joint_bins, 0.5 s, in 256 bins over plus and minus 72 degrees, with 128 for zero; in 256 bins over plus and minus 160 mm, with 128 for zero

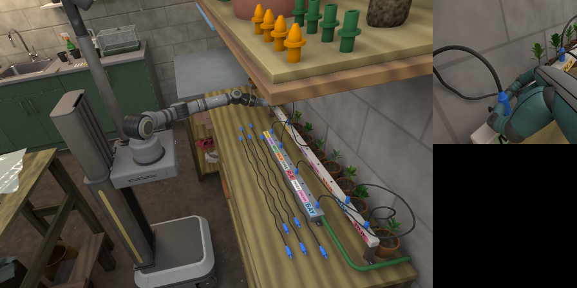R joints -55 108 -104 49 52 33 131, 733 215 101, 85 25 -47, 35 -92 14, 2, tips 19 30 89, 16 51 92, 5 38 53. Torso joints 573. Base. Camera 308 -977 814, 5 80 -60, 98 -16 -13

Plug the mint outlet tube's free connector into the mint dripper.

116 127 136 147 132 122 117 36 126 121 129 127 135 128 128 128 131 128 128 128 128
